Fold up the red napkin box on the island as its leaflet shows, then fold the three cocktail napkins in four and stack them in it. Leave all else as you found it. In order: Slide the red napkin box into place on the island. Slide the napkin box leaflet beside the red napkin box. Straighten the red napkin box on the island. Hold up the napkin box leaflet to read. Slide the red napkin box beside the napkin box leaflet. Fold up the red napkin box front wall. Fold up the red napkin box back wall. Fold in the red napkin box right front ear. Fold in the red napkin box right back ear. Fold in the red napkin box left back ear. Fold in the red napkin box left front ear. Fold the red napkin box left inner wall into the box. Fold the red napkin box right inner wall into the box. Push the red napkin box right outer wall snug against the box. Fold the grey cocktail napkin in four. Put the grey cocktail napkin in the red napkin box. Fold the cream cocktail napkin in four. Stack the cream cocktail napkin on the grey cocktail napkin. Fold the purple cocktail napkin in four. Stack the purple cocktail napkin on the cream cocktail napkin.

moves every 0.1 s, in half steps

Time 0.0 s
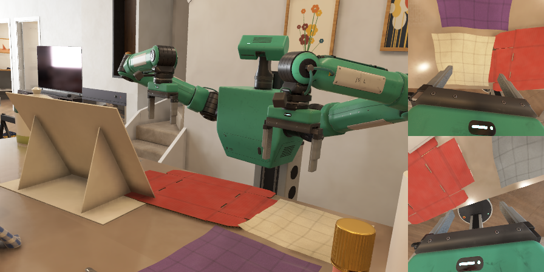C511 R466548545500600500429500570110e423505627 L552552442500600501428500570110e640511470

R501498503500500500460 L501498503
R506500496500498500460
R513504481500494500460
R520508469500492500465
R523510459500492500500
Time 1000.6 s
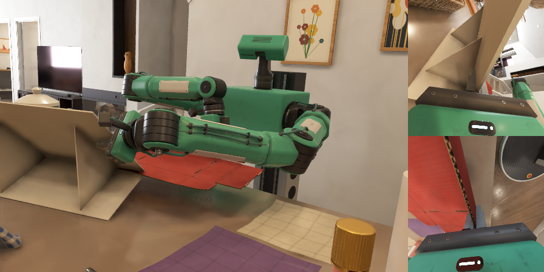C511 R514569514512596476549516586003e436521585 L440549454426529561519422560003e561548466

L499498504501500498500
L499498504501502498500
hold
L499498504
hold
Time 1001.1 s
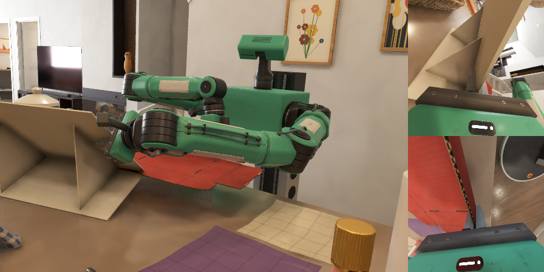C511 R514569514512596475549516586003e436521585 L439549454426529561519422560003e559548467

L499498504501502498500
L499498504
L499498504499502497500
L499498504
hold
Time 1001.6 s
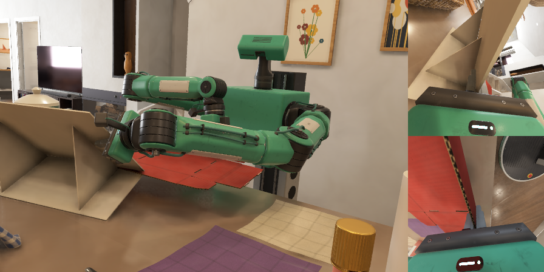C511 R514569514512596476549516586002e436521585 L439548454427528562520422559003e558547468

L499498504
L499498504498502499500
L499496502
L497496503501502498500
L499498504501502498500
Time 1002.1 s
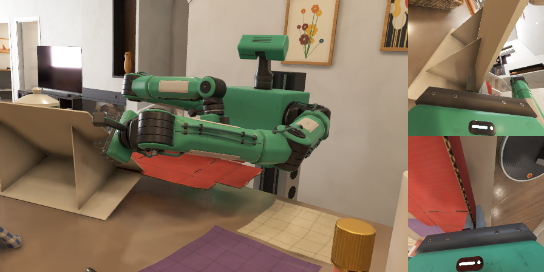C511 R514569514512596476549515586003e436522585 L438548454428528563521421558003e556547468

L499498504
hold
hold
L501498504498500499500
hold
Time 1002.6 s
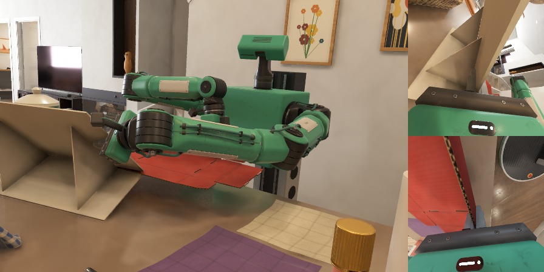C511 R514569514512596475549516586003e436522585 L438548454429528564521422558003e555546469

hold
hold
hold
hold
hold
